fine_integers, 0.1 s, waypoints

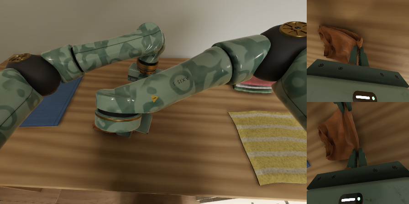R 409 80 878, 39 5 -92, -18 -98 -13, 7. L 532 63 880, -12 16 -98, -17 -98 -13, 7. Base. Head 3 50. Camera 196 4 1249, 64 3 -77, 5 -100 0
40866,8009,87843,-29778,3080,-5895,702,53182,6318,87961,-29788,2496,1965,691,0,0,0,539,8715

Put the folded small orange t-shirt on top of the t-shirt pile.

41231,8875,93804,-29687,2109,-5807,516,53505,7316,93886,-29814,1539,1981,392,17,44,1,495,8894
